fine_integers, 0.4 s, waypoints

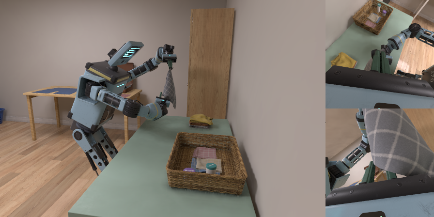R 479 94 261, -12 89 45, 94 24 -22, 26. L 532 102 476, 23 -73 -64, -95 -30 0, 2. Base. Camera 824 -1709 622, -18 95 -25, 98 19 1
47887,9403,26055,-8725,-7734,-10557,2620,53172,10246,47563,19859,-14567,9317,201,0,0,0

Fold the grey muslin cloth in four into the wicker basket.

48280,9591,25877,-8676,-7808,-10596,1320,53166,10237,47567,19863,-14561,9321,67,6,-4,0
